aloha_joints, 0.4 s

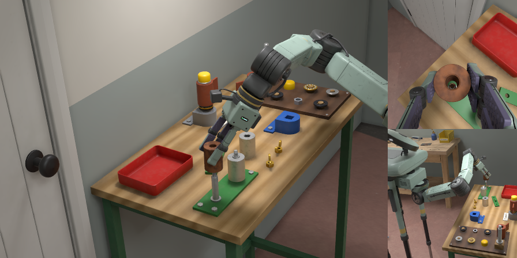R joints 13 110 -66 112 -92 83 57, 581 408 143, 38 44 -81, 75 -66 0, 42. Torso joints 554. Base. Camera -223 1352 867, 59 -65 -47, -76 -64 -7
[0.222, 1.919, -1.160, 1.959, -1.601, 1.444, 0.987, 0.35, 0.554, 0.000, 0.000, 0.000]

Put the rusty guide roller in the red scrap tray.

[0.226, 1.924, -1.174, 1.861, -1.606, 1.446, 0.930, 0.27, 0.554, 0.000, 0.000, 0.000]
